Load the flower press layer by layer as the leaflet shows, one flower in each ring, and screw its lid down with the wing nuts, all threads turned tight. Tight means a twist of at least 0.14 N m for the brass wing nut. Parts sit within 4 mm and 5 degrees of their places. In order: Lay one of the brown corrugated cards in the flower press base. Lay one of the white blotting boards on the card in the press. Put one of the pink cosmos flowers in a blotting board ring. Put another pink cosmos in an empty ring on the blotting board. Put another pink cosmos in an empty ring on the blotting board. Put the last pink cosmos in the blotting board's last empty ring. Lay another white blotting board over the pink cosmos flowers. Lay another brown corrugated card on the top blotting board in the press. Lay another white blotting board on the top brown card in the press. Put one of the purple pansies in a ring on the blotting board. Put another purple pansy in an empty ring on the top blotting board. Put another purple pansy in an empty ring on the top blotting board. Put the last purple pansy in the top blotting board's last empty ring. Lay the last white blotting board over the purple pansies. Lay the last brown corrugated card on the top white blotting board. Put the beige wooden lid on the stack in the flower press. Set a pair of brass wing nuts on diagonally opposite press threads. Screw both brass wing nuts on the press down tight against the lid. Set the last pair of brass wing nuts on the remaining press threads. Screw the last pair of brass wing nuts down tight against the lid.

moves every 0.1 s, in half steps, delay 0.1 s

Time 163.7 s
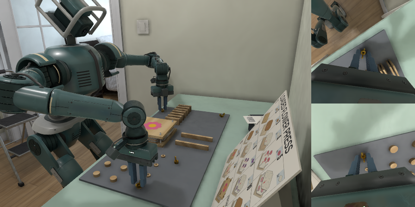C519 R484613392500600500409500543018e411539387 L505612543499600500594501533014e492558617

hold
hold
hold
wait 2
R505476519 L495476487498506499500
R513452542 L490454472498514499500
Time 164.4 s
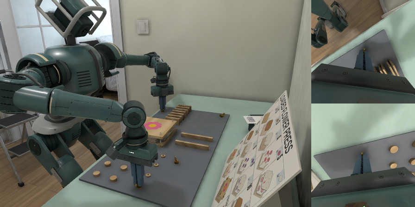C519 R484613392500600500410500543003e411539387 L505612543499600500594501533003e492558617

R519448569 L480452453500522500500
R522462583 L475460440500530500500
R524468588500498500500e535474519 L472464432500534500500
R525470591 L470466431500534500500
R525476591 L470472431500532500500
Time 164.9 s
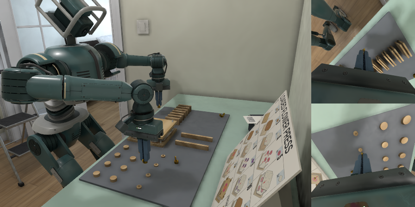C519 R489602410500600500409500542003e417533391 L499600530499600499599501510003e502559604

R526480593 L472478428500532500500e535492419
R526486595 L472486428500534500500e531474420
R526492595 L470492427498534499500e524478421
R526498595 L468496426498532499500e518490419
R525500591 L470500427500532500500
